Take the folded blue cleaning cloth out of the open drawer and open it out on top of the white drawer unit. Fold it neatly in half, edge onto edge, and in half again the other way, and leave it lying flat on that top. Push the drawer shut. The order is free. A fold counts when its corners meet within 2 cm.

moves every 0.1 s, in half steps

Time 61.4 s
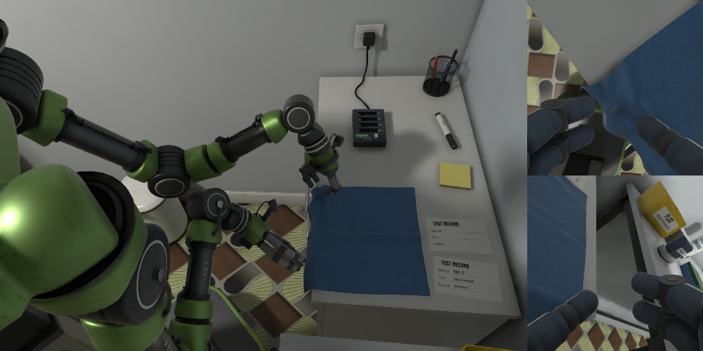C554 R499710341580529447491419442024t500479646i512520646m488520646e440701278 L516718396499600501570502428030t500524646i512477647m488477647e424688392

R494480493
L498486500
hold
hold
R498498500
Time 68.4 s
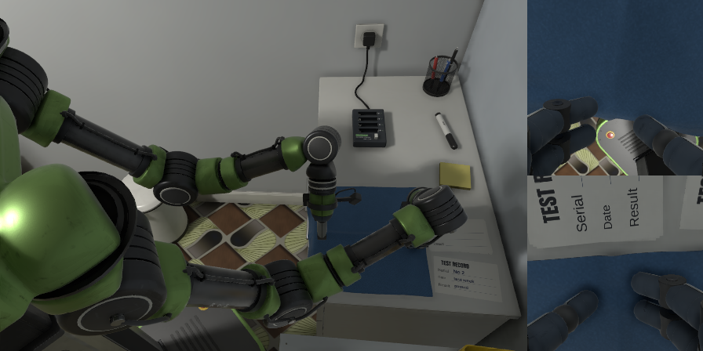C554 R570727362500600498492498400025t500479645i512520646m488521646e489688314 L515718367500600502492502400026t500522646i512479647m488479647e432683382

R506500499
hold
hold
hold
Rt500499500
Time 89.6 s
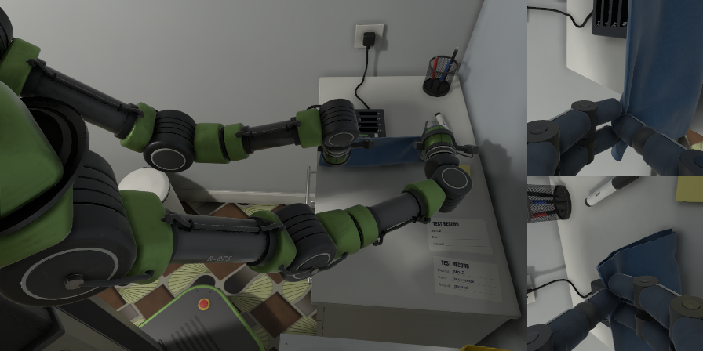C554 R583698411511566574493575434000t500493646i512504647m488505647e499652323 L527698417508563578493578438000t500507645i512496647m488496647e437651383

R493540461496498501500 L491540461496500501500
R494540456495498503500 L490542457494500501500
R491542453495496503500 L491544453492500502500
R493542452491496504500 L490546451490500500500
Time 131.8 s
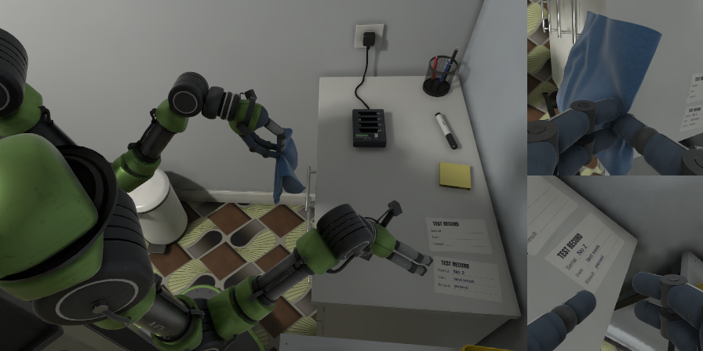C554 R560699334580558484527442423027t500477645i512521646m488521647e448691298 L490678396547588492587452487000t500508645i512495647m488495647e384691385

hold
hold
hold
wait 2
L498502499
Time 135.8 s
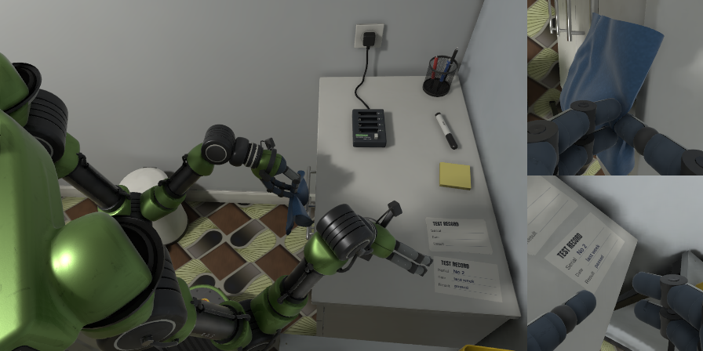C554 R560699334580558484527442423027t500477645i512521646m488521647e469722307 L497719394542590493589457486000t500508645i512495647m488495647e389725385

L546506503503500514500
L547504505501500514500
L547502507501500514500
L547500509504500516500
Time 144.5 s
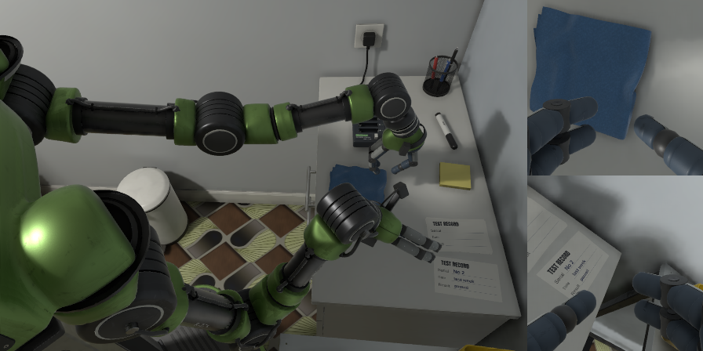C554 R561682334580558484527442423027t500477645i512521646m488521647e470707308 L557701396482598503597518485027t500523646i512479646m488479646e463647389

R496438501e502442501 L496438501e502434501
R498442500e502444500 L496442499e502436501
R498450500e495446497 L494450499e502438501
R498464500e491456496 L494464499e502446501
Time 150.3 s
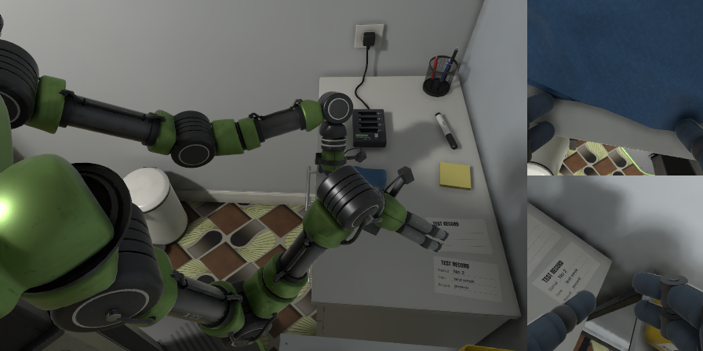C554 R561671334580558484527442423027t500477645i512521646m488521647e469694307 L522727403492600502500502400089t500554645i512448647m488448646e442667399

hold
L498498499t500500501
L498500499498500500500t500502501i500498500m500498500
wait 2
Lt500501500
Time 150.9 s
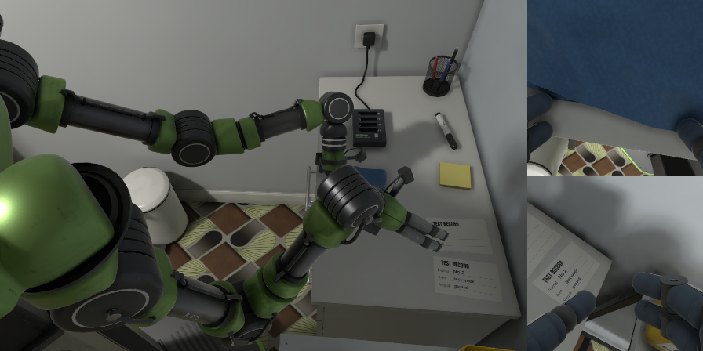C554 R561671334580558484527442423027t500477645i512521646m488521647e469694307 L522727402492600501500501400092t500556646i512446647m488446647e442667399

Lt500503500i500497500m500497500
Lt500504500
hold
hold
Lt500503500i500498500m500498500
hold
Lt500503500
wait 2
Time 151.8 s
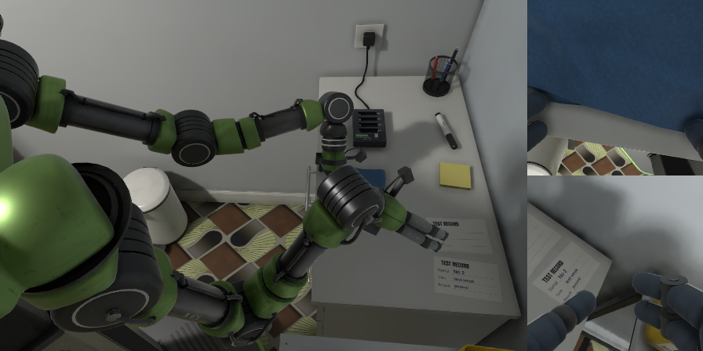C554 R561671334580558484527442423027t500477645i512521646m488521647e469694307 L522727402492600501500501400103t500562646i512442647m488442647e442667399

Lm500501500
Lt500496500i500503500m500504500
Lt500492501i500506501m500506501
Lt500491501i500507501m500507501
Li500505500
Lt500497500i500503500m500502500
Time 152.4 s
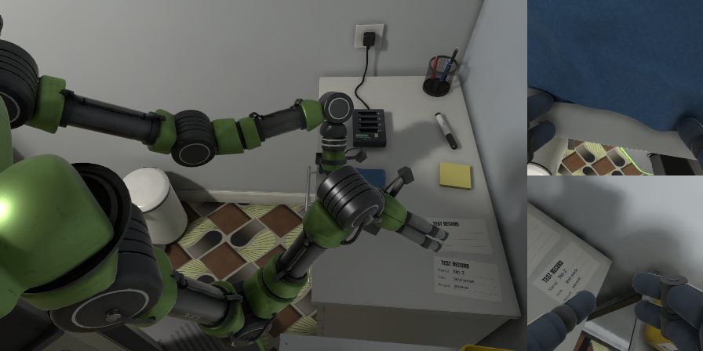C554 R561671334580558484527442423027t500477645i512521646m488521647e469694307 L522727402492600501500501400090t500555646i512447647m488449647e442667399

hold
L496500501
hold
Lt500501500i500499500
Lt500503500i500496500m500496500
L496498501t500505499i500493499m500492499
Lt500505499i500493499m500492499
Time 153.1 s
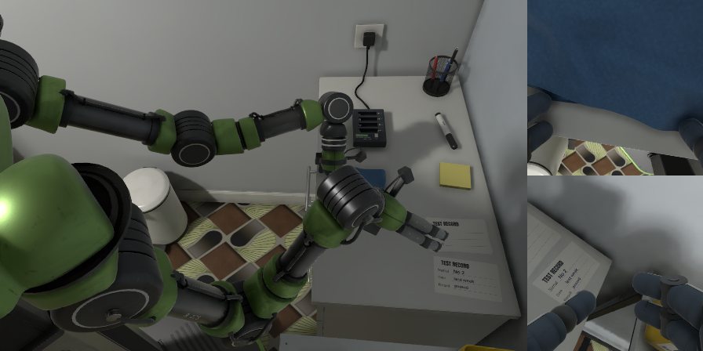C554 R561671334580558484527442423027t500477645i512521646m488521647e469694307 L522727402492600501500501400096t500558646i512444647m488445647e442667399

Lt500505499i500495499
Li500497500
L498498499t500503500
Lt500501500m500499500
Li500499500m500498500
hold
Lt500501501i500498500m500498500
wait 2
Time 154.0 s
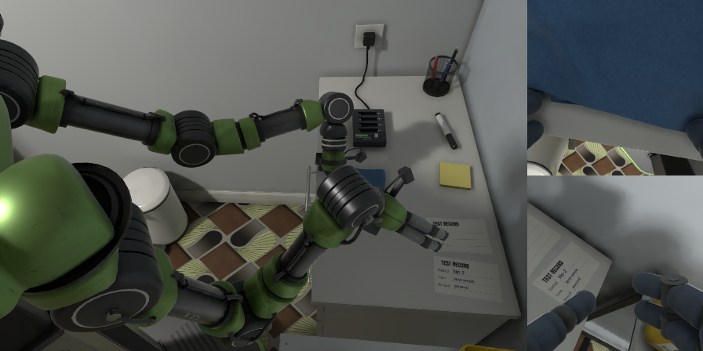C554 R561671334580558484527442423027t500477645i512521646m488521647e469694307 L522727402492600501500501400107t500563646i512438647m488439647e442667399

Lt500501500m500499500
L496498501t500502500i500499500m500498500
hold
Li500499500
hold
hold
Lt500500499
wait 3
Lt500499500
hold
hold
L496494501500498500500
L496490499500496500500t500498501
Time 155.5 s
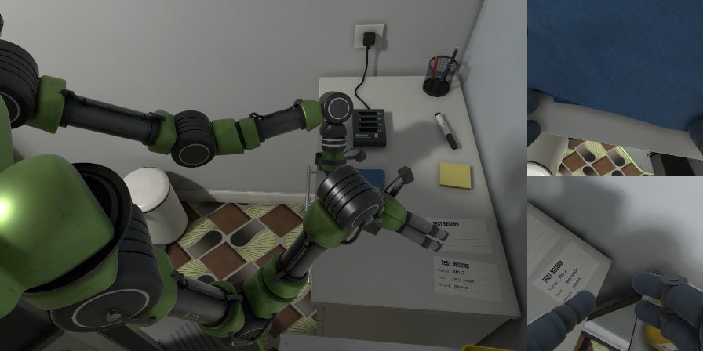C554 R561671334580558484527442423027t500477645i512521646m488521647e469694307 L522727402491600501500501400110t500564645i512437647m488437647e442667399

L493488497t500494502i500503501m500503501
L491488496t500496500i500503500m500503500
L490490494t500497500i500504500m500505500
L492494492t500497499i500504499
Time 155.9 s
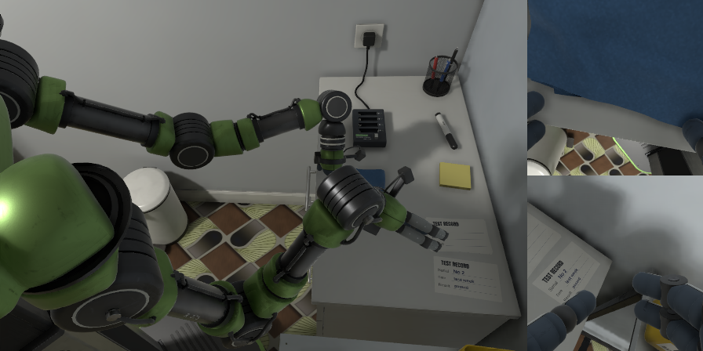C554 R561671334580558484527442423027t500477645i512521646m488521647e469694307 L521725402491600501502501400101t500559646i512441647m488441647e441668398

L494498491t500497500i500504500m500504500
L496498491t500499500i500501500m500501500
L496498493t500494501i500504501m500505501
L498498492t500499500i500501500m500499500
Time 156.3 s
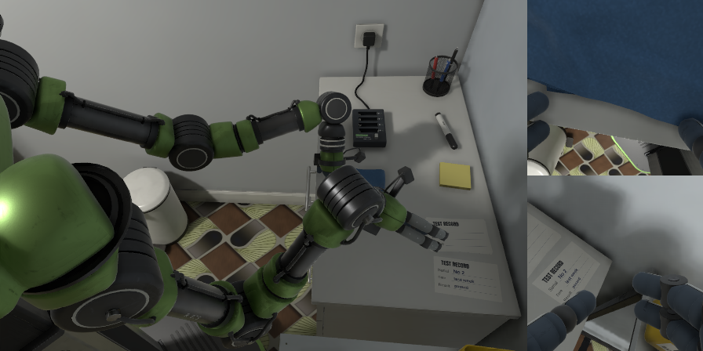C554 R561671334580558484527442423027t500477645i512521646m488521647e469694307 L521725400491600501502501400093t500555646i512445647m488445647e441669398

L499502494t500496500i500503500m500503500
L499504496t500499499
L500506498t500498500m500501500
L500506500t500493500i500506500m500505500
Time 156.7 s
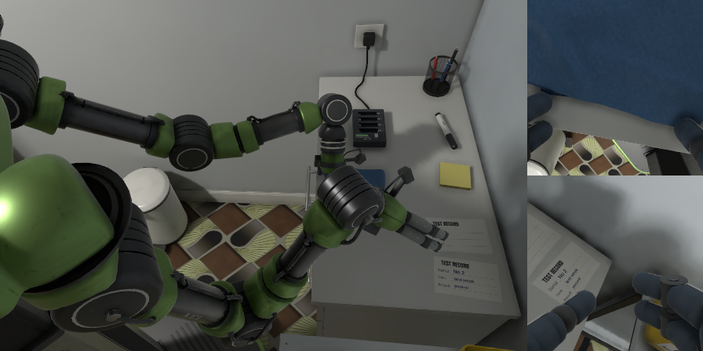C554 R561671334580558484527442423027t500477645i512521646m488521647e469694307 L521726400491600501502501400089t500553646i512447647m488446647e441669397

L498506500t500498500i500501500m500501500
Lt500502500m500501500
hold
hold
hold
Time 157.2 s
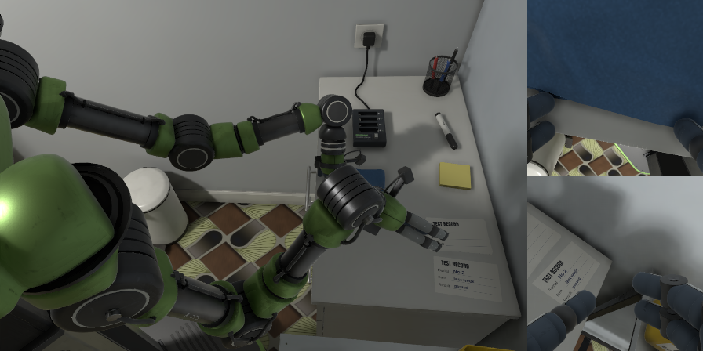C554 R561671334580558484527442423027t500477645i512521646m488521647e469694307 L521727400491600501502501400089t500553646i512448647m488448647e441669397

hold
hold
Lt500503500i500497500m500497500
L498500500502500500500t500505500i500495500m500495500
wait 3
Lt500504500i500497500m500497500
hold
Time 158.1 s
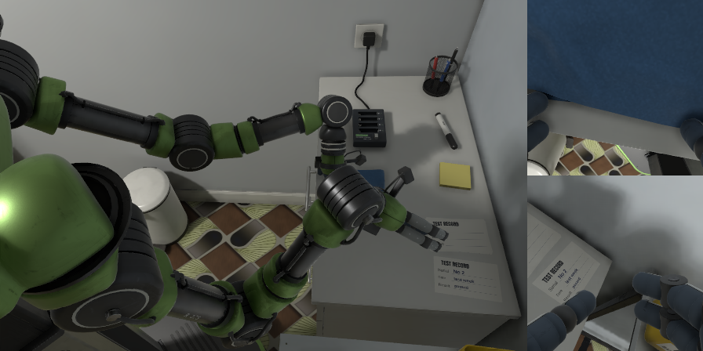C554 R561671334580558484527442423027t500477645i512521646m488521647e469694307 L521727400491600502502502400099t500558646i512443647m488443647e441669397

Lt500506499i500496499m500496499
Lt500505499
Lt500504499i500498500m500498500
Lm500499500
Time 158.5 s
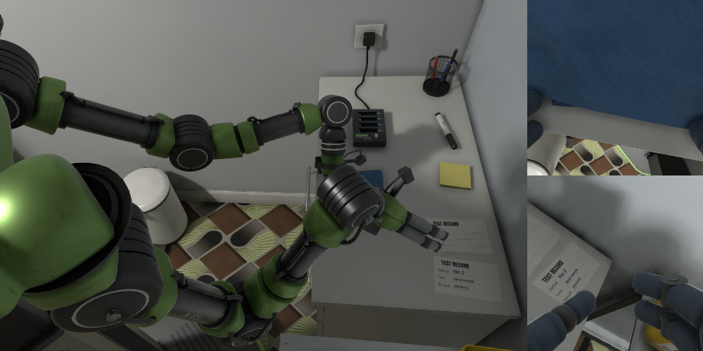C554 R561671334580558484527442423027t500477645i512521646m488521647e469694307 L521727400491600502502502400109t500565645i512439647m488439647e441669397

L496498499
hold
Lt500499501
Lt500498501
hold
Lt500498500
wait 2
Lt500499500
L496494501
L494488501
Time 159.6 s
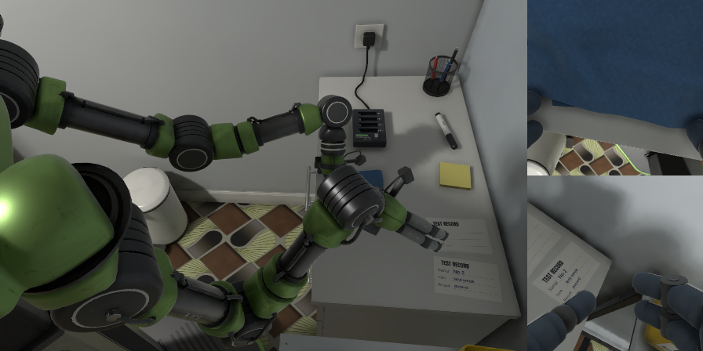C554 R561671334580558484527442423027t500477645i512521646m488521647e469694307 L521727400491600502502502400106t500562645i512439647m488439647e441669397

L492478502
L492470500t500501500
R491502504503502503500 L492468502t500497500i500501500m500502500
R483508514509506510500 L493472506t500493501i500505501m500505501
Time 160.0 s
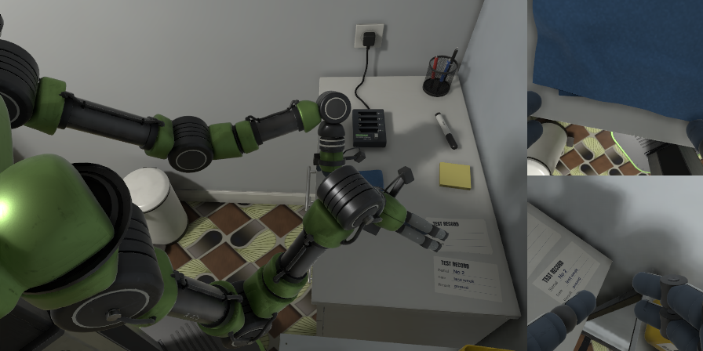C554 R561671334580558484527442423027t500477645i512521646m488521647e469694307 L520724400492600502502502400107t500562645i512439647m488439647e440670397

R471516525517510519500 L496478509500496500500t500495500i500505500m500505500
R462524538522514526500 L498482511498492499500t500496500m500505500
R455530544526516531500 L498486511494486499500t500496500i500503500m500504500
R451532546529518534500 L498490509491482498500t500496500i500504500m500504500
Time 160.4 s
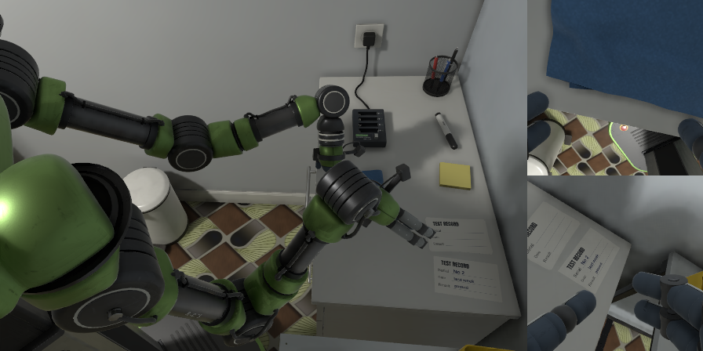C554 R555675339571569486528454416027t500477645i512521646m488521647e470694308 L520720401492600500505501400094t500556646i512444647m488445647e440670398

R449532547531518534500 L500494508491476498500t500496500m500505500
R450532549531518536500 L499498506491474498500t500496500i500504500
R450534549531518536500 L499500506489474498500t500496500i500504500m500505500
R451534546529518536500 L499500506489474498500t500496500i500504500m500505500
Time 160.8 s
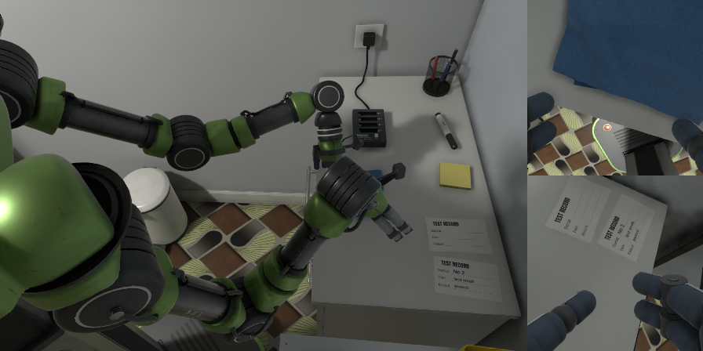C554 R548681347555583492526474407027t500477645i512521646m488521647e469694309 L520720402493600494518496402085t500551646i512448647m488450647e438671400

R451534546529518536500 L501500506489474496500t500496500i500504500m500505500
R451534546531518536500 L501500506491472498500t500496500i500504500m500505500
R449534547531518536500 L499500504489472498500t500495500i500509500m500505500
R451534546531518536500 L499500506489472498500t500495500i500504500m500505500
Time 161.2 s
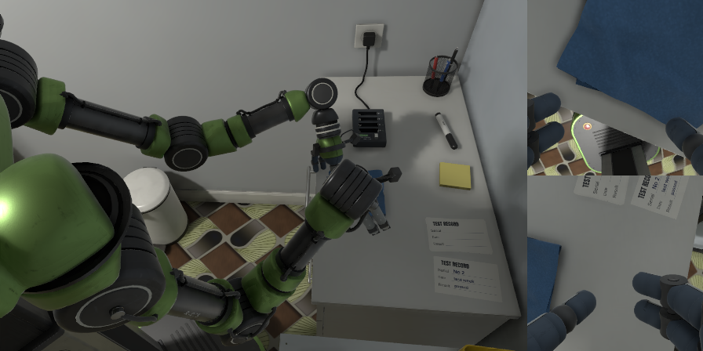C554 R540687355537593502519495402027t500477645i512521646m488521647e467695308 L521720403495599488533490406074t500546646i512454647m488456647e435673401

R451534546531518534500 L499498504489474496500t500495500i500504500m500505500
R451536546531518534500 L501498506491474496500t500495500i500505500m500505500
R451536546531518534500 L499500504491474498500t500495500m500505500
R451536546529518536500 L499500506489474498500t500495500i500505500m500505500
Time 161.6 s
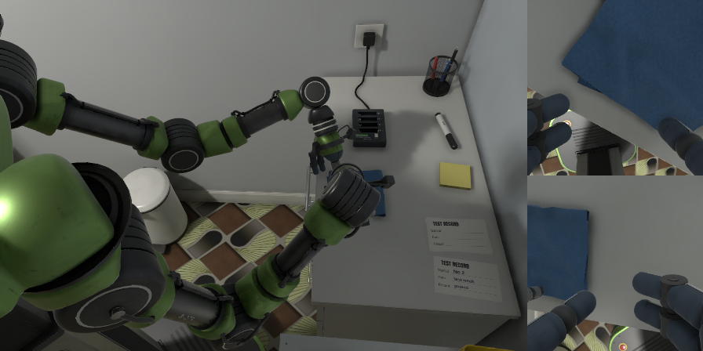C554 R532693363519597515508514401027t500477645i512521646m488521647e463696306 L522720404499598482546484413063t500540646i512460647m488461647e432676402

R451536546529518536500 L499500506489472498500t500495500i500505500m500505500
R451538546531520536500 L501500506489472498500t500495500i500505500m500505500
R452542550531518534500 L499500504489472498500t500495500i500505500m500505500
R455550554528518532500 L501500504491474496500t500495500i500505500m500505500
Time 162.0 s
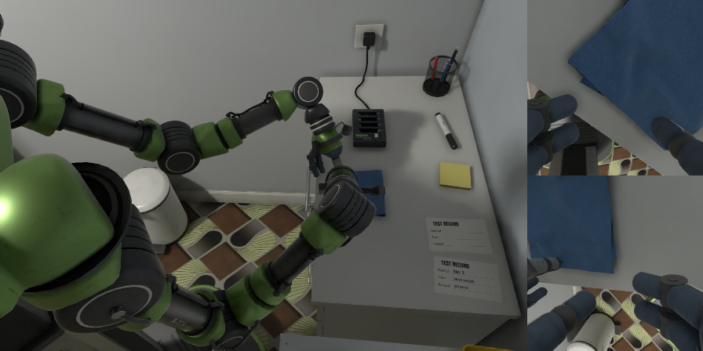C554 R524700371502595530493530405027t500477645i512521646m488521647e457698303 L522720404503597476559479422051t500534646i512465647m488467647e429678402

R462556556523514527500 L499500504491474496500t500495500i500505500m500505500
R472558554517512521500 L499502506491474498500t500495500i500506500m500505500
R482554547511508512500 L501500506489472498500t500494500i500506500m500505500
R494548543508504506500 L501500506489472498500t500495500i500506500m500505500
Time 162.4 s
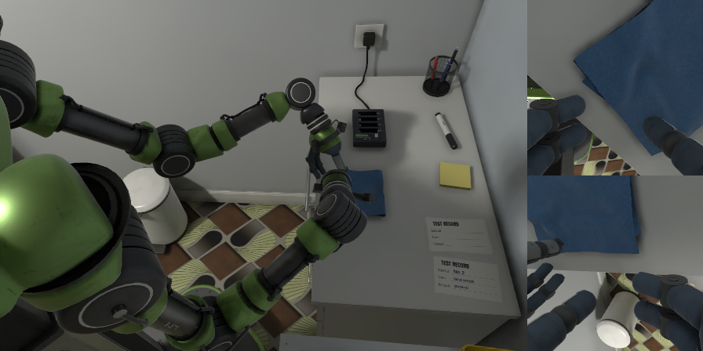C554 R519709380492591540482538409027t500477645i512521646m488521647e451698301 L523720405508596472569474433040t500528646i512471647m488472647e426681402

R498544535 L499500504489474498500t500494500i500506500m500505500
R501538531 L499498504491478498500t500499500i500502500m500501500
R499528523 L499500502493484497500t500495499i500504499m500503499
R499516513 Lt500499500i500503500m500503500
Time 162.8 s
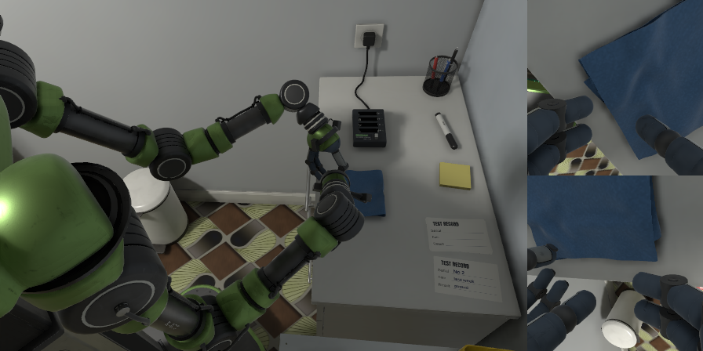C554 R519715385491590542481539410027t500477645i512521646m488521647e451698301 L523720406513594468577470444031t500524646i512476647m488476647e422683401

Lt500496499i500504499m500503499
L498498500500498500500t500493498i500505499m500505499
R498500500 Lt500501500i500501500m500501500
Lm500499501
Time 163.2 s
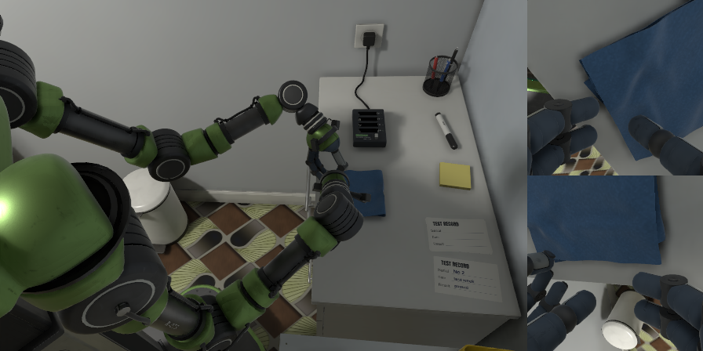C554 R519716386491590542481540410027t500477645i512521646m488521647e451698301 L523720406514594468578470446021t500518644i512480646m488480646e422683401

R498500500 L498500499i500498501
R499508502 L500508498
R500520502 L501516498i500499500
R501530504 L501520498
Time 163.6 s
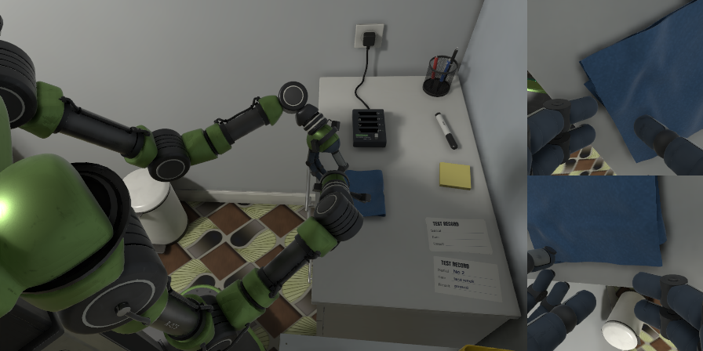C554 R519718386491590542481540410027t500477645i512521646m488521647e451698301 L523722406514594468578470446027t500523645i512479647m488479647e422683401

R501532504 L501518498
R499528504 L501516498
R499522502 L500514498
R498518500
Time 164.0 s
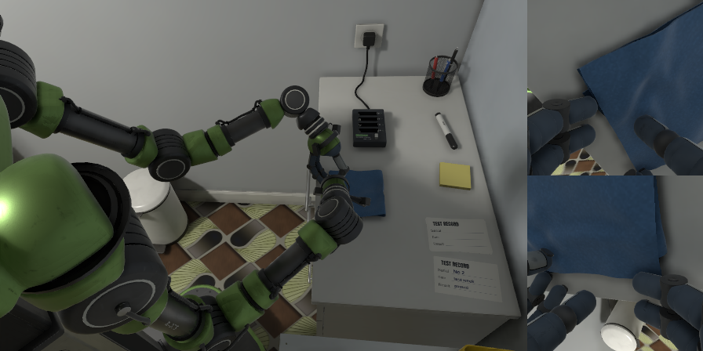C554 R519723387491590542481540410027t500477645i512521646m488521647e451698301 L524725406513594468578470446027t500523645i512479647m488478647e422683401

R498514500
hold
hold
hold
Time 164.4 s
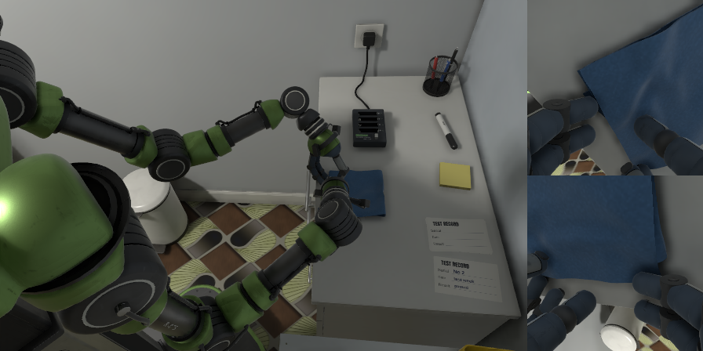C554 R519725387491590542481540410027t500477645i512521647m488521647e450698301 L524725406514594468578470446027t500523645i512479647m488478647e422683401

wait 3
Ri500501501 Li500499501
hold
hold
Li500498501
hold
R500502498
hold
Ri500501500
hold
Li500497500
hold
Ri500503501
R500500498
R499500494 L498500500
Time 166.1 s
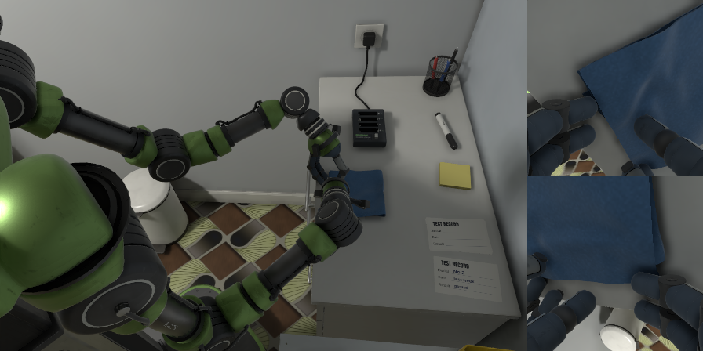C554 R520725387491590542481540410027t500477645i512520646m488521647e450698301 L524725406514594468578470446027t500523645i512479646m488478647e422683401

R500500490i500504501
R499500486 Li500497501
R501500485
R501500485
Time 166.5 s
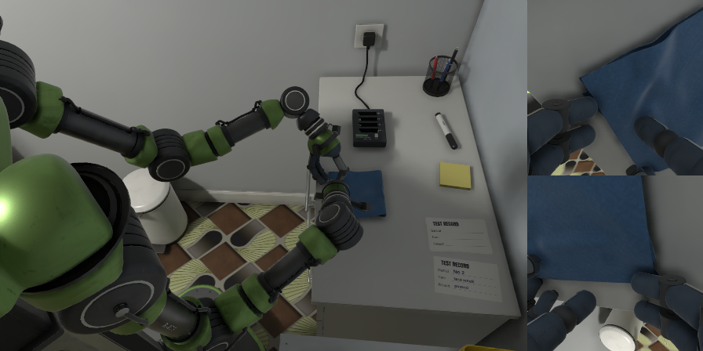C554 R520725385491590542481540410027t500477645i512520646m488521647e450699300 L524725406514594468578470446027t500523645i512479646m488478647e422683401

R501500487i500505501 Li500497502
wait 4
Ri500505502
hold
Ri500506502
hold
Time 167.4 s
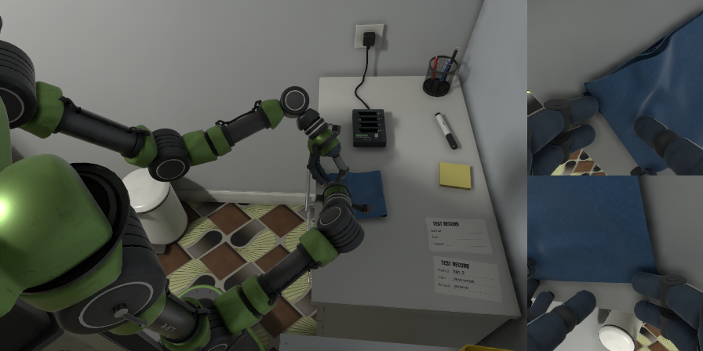C554 R520725383491590542481540410027t500477645i512521647m488521647e449699300 L524725406514594468578470446027t500523645i512479647m488478647e422683401

hold
R498486499 L494488501i500496501
R497470495 L491474504
R497448488 L488458511
R497432478i500499500 L487444515i500501499
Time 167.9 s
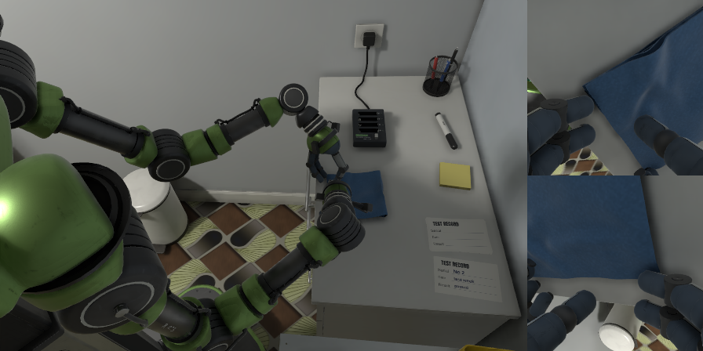C554 R520721383491590542481540410029t500477645i512526648m488521647e450699300 L523722406514594468578470446029t500523645i512476648m488478647e422683401

R493422463i500496499 L487434524i500503499
R491418447 L487426534
R487422429i500497499 L491422547
R486428415 L492422562
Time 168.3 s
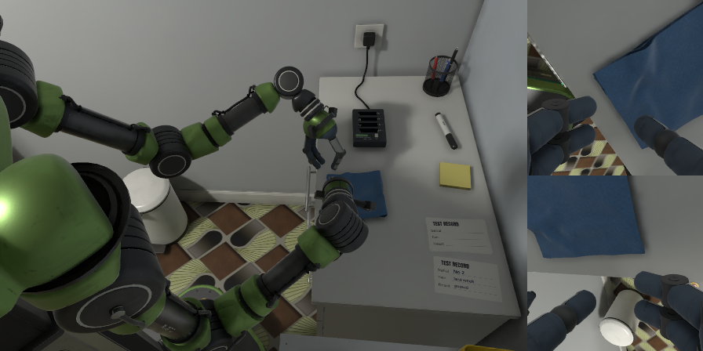C554 R519709375491590542481540410028t500477645i512522647m488521647e450699299 L521711411514594468578470446027t500523645i512478647m488478647e423682404

R481434404 L493426576
R480438398 L496430585
R480444398 L496436587
R482450406 L497442581
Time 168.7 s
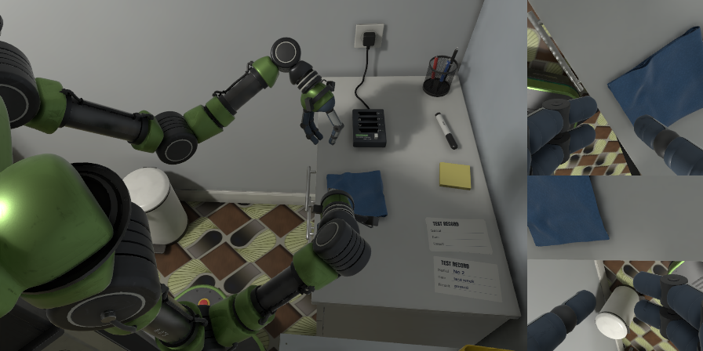C554 R517699359491590542481540410027t500477645i512522647m488521647e447699297 L521700424514594468578470446027t500523645i512478647m488478647e427677411

R484460424 L497454566
R489470443 L497466548
R492482465 L496480528
L497488513
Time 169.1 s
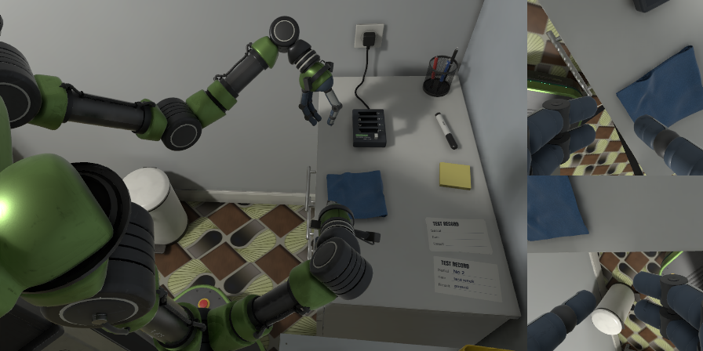C554 R515693349491590542481540410027t500477645i512522647m488521647e447699297 L521694433514594468578470446027t500523645i512478647m488478647e429672417

hold
hold
R498498500
hold
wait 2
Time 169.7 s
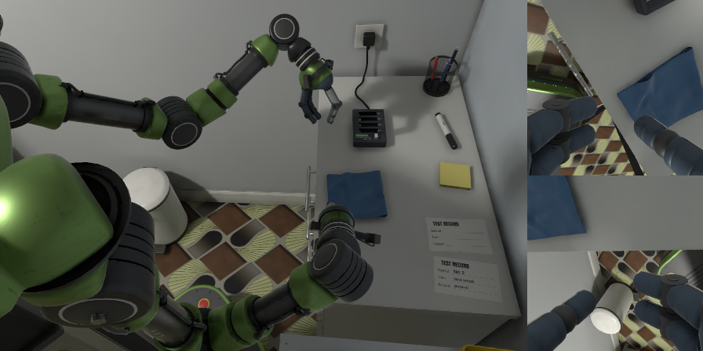C554 R515693348491590542481540410027t500477645i512522647m488521647e447699297 L521693434514594468578470446027t500523645i512478647m488478647e429672417

hold
L500498498
hold
hold
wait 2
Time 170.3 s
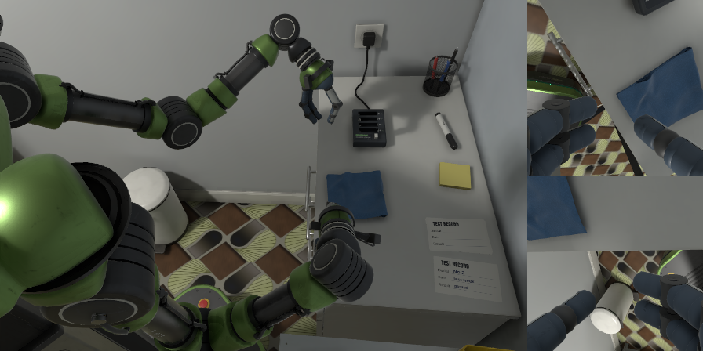C554 R515693348491590542481540410027t500477645i512522647m488521647e447699297 L521693434514594468578470446027t500523645i512478647m488478647e429672417

hold
hold
hold
hold
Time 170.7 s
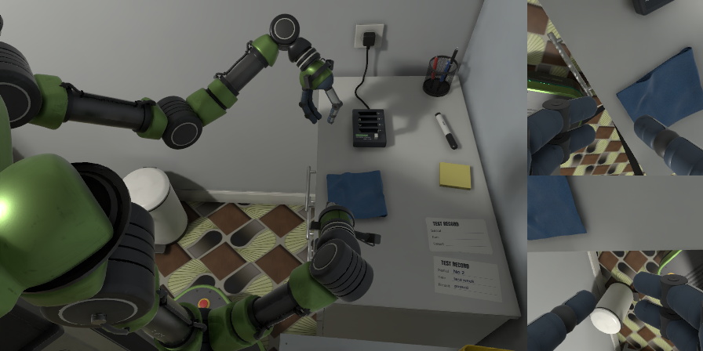C554 R515693348491590542481540410027t500477645i512522647m488521647e447699297 L521693434514594468578470446027t500523645i512478647m488478647e430672417

done
